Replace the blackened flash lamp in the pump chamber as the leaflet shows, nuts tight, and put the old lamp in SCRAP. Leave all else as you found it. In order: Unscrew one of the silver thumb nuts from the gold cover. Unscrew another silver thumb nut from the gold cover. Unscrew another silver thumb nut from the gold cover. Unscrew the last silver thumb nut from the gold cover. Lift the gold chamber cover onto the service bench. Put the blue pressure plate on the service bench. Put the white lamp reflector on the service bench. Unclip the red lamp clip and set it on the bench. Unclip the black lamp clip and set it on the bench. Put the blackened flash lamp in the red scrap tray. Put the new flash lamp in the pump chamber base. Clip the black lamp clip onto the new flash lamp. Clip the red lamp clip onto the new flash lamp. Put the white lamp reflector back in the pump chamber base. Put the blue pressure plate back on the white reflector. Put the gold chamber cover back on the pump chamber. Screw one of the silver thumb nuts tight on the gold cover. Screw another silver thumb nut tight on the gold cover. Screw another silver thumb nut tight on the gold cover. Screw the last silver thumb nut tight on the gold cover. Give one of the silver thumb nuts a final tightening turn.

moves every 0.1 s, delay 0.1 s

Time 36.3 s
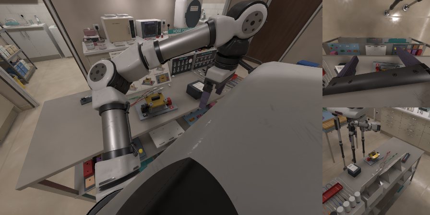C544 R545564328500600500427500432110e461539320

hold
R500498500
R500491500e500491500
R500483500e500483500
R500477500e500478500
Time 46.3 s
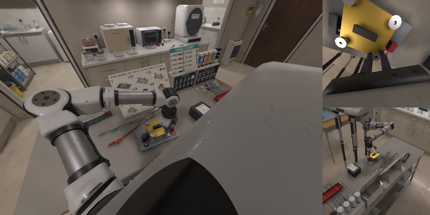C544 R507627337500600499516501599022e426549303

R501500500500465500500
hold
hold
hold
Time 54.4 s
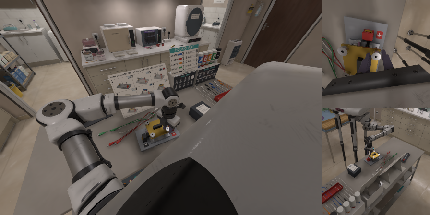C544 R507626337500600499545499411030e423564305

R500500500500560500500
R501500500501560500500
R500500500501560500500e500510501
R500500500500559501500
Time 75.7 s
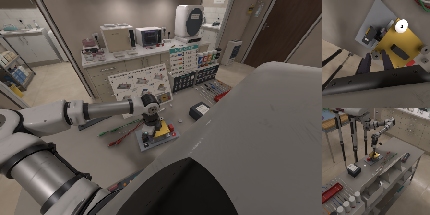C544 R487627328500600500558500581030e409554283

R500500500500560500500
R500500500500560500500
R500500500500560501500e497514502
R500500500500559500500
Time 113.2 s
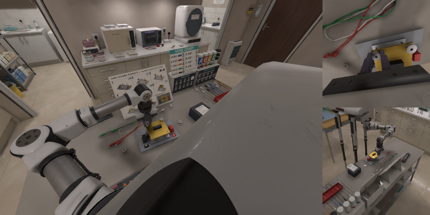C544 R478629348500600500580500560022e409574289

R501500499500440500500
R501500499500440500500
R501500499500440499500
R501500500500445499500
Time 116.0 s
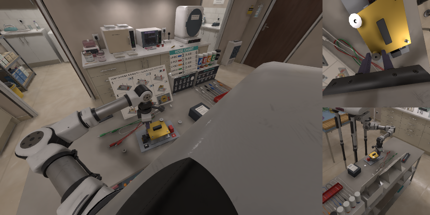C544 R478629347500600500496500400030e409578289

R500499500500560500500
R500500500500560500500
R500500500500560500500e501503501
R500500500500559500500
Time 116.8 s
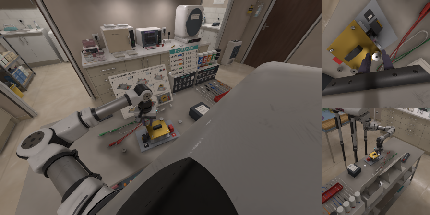C544 R478627347500600499401500513030e409578290

R500499500
hold
R500500500500499500487
hold
R500500500500496500500
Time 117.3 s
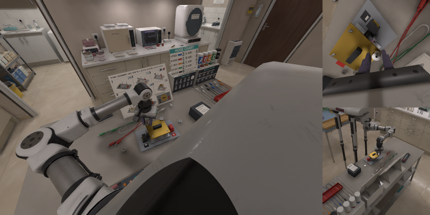C544 R478627347500600500401500513030e409578290

R500500500500483500500
R500500500500468500500
R501500500500454500500
R500500500500444500500
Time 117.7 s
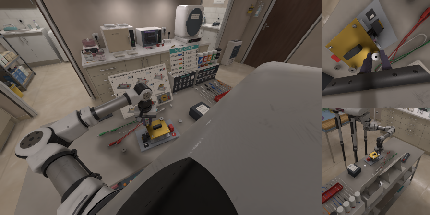C544 R478627347500600499405499469024e409577290

R500500500500441500500
R500499500500440500500
R500499500500440500500e500497500
R500499500500440500500
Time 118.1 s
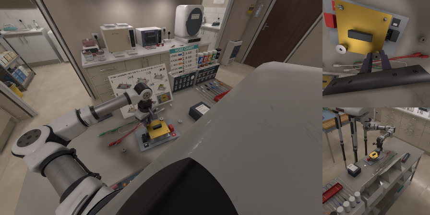C544 R478627347500600499454499411024e409575289

R500499500500440500500
R500499500500440500500
R500499500500441500500
R500499500500441500500e500495499
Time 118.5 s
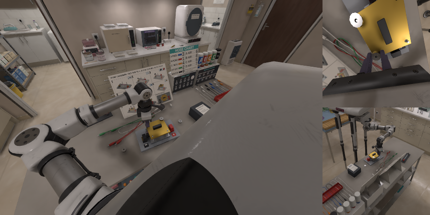C544 R478627347500600499541499409024e409572289

R500499500500440500500
R500498500500440500500
R500498500500440500500e500496500
R500498500500440500500
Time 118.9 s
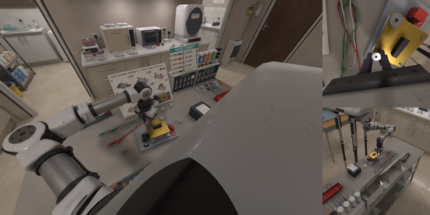C544 R478626347500600499597500475024e409569289

R501498500500440500500
R501498500500440500500
R501498499500440500500
R500498499500440500500
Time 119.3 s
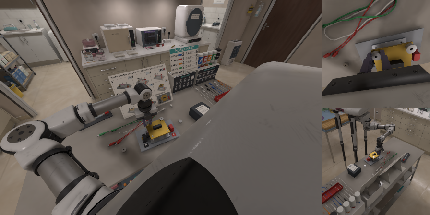C544 R478627347500600499580500560024e410567289

R500499500500441500500
R500500500500441500500
R500500500500440500500
R500500499499444500500e502492500
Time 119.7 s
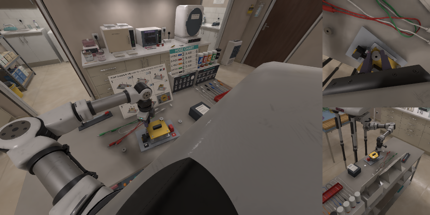C544 R478627347500600500503500600024e410562288

R500499500500465500500
R500500500500488500500
hold
R500500500
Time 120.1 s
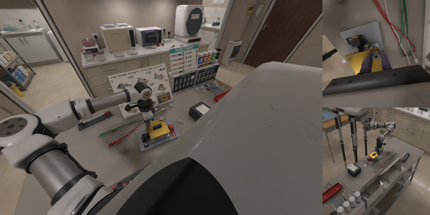C544 R478626347500600500462500592024e410561288

R500498500500501500500
R499491499500506500500
R496484498500515500500
R486482491500532500500
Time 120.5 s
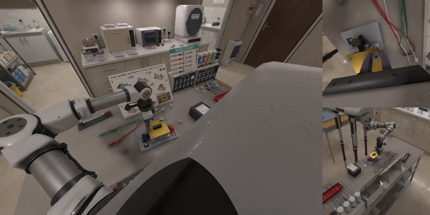C544 R478622347500600500472501596024e410559287

R476483485500548500500e485505474
R469489481500556500500e482513468
R467495479500557500500e483516466
R466499478500557501500e485516465
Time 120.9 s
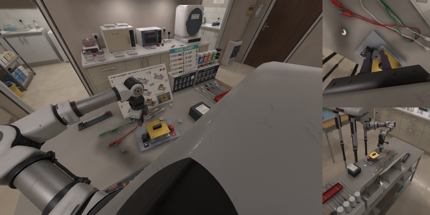C544 R467618340500600500538500592024e403564274

R467502479500558501500e486517464
R471512482500558500500e490520469
R476522485500558500500e493523474
R485532490500558501500e495525482
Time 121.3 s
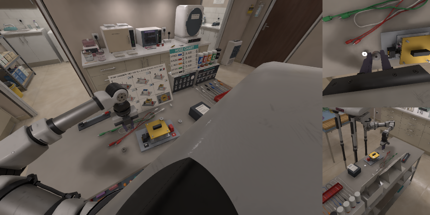C544 R454621332500600500595500531024e398573260

R492537495500557501500
R497539499500557500500
R500537499500555500500
R500530500500543500500
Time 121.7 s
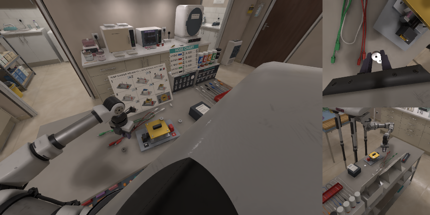C544 R451637330500600499586499449024e397582257

R500521500500528500500e501511500
R500514500500514500500e501509500
R501509500
R500505500
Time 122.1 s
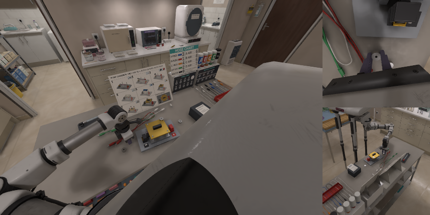C544 R451646330500600499562499422024e398586257

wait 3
R500501500
R500502500
R500500500
hold
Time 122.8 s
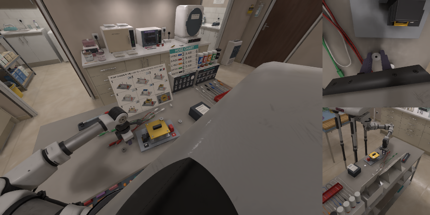C544 R451647330500600499562499422024e398586257

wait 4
R500500500500500500512
hold
hold
hold
R500498500500501500500
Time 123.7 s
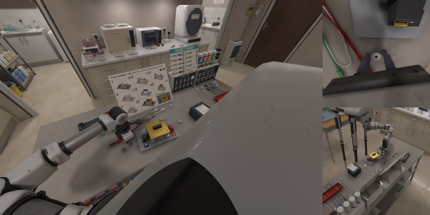C544 R451647330500600499562499422036e398586257

R500486500500506500500
R501472500500514500500
R503459502500531500500
R507452505500548500500
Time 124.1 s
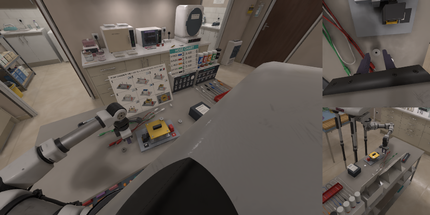C544 R452633331500600500532499405036e397579258

R515451509500556500500e505480521
R523454513500558500500e507485529
R532463518500558500500e512483539
R540473522500557500500e517474544
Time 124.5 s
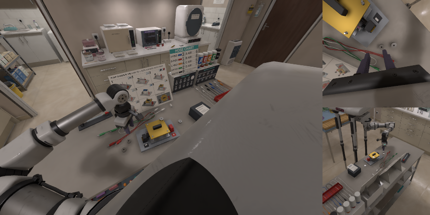C544 R463615337500600500448500414036e400571269

R545484525500557500500e521481548
R547493526500557500500
R548498527500558500500
R548501526500557500500
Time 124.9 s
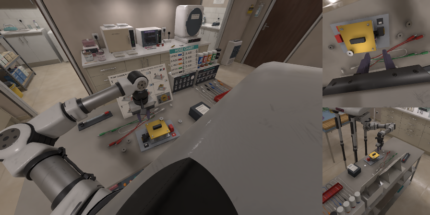C544 R481611347500600499404500473036e411567291

R546505525500555500500
R541510522500552500500
R527517515501542500500
R513520508501530500500
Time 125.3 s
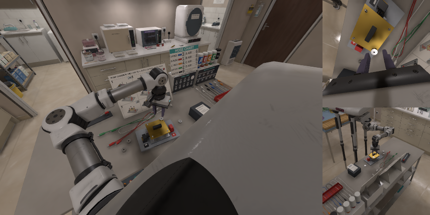C544 R498617356499600499414500551036e423570307

R504513503501516499500
hold
R500500500500501500500
R500500500
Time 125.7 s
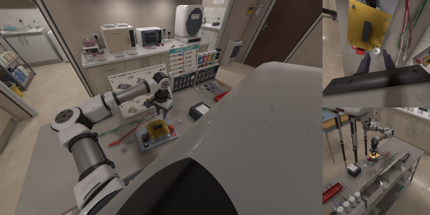C544 R499619357500600499419500559036e424573307

hold
R499502500500500500500
R500507500500506500500
R500514500500512500500
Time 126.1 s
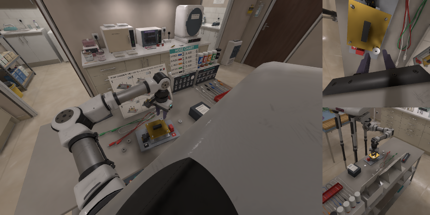C544 R499621357500600499423500564036e424573308

R501516499500511500500
R500515499
R500512500
R500509500
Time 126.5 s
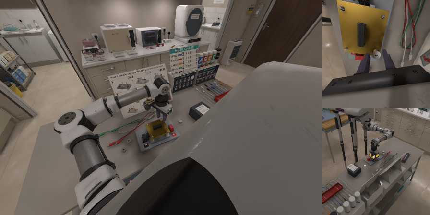C544 R499627357500600499428500569036e423576307

R500505500e499506500
hold
R500500500500501500500
hold
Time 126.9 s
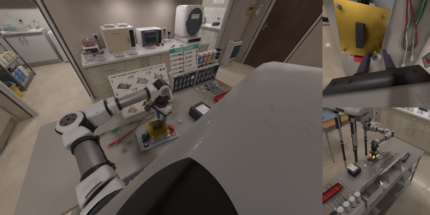C544 R499628356500600499428500569036e423578307

hold
R500500500500500500476
hold
hold
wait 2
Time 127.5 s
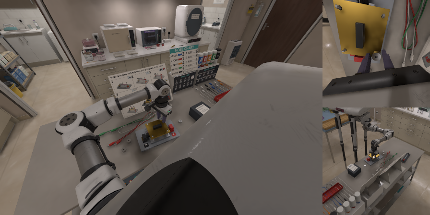C544 R499628357500600499428500570022e423578307

hold
R500500500500496500500
R500500500500479500500
R500500500500460500500
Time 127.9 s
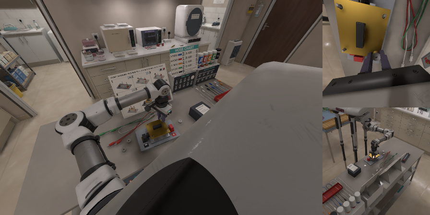C544 R499628357500600499420500559022e423577307

R500500500500447500500
R500500500500442500500
R500500500500441500500e500499500
R500500500500441500500
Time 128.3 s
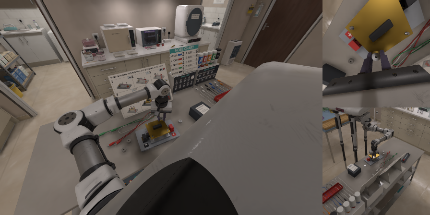C544 R499628357500600499402500481022e423576307

R501500500500440500500
R501500500500440500500
R501500500500440500500e500498500
R500500500500440500500
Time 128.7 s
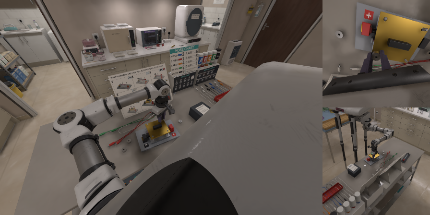C544 R499628357500600499454500411022e423575307

R500500500500440500500
R501500500500440500500
R501500500500440500500e500498500
R501500500500441500500
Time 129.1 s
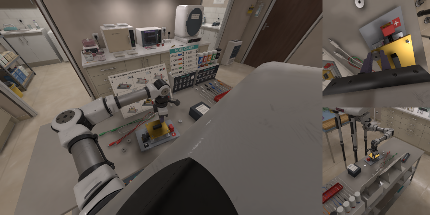C544 R499628357500600500551500414022e423574307

R501500500500441500500
R501500500500440500500
R501500500500440500500
R500500500500440500500e500498500
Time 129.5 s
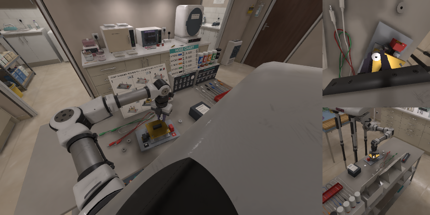C544 R499628356500600500599500486022e423571307

R500500500500440500500
R501500500500440500500
R501500500500440500500
R501500500500441500500
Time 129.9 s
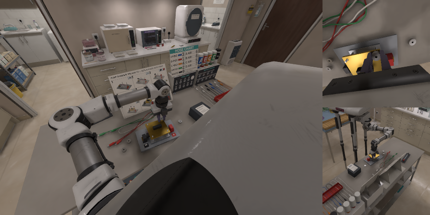C544 R499628356500600500573500569022e423570307

R500500500500441500500
R500500500500440500500
R500500500500440500500
R500500500500444500500e501496500
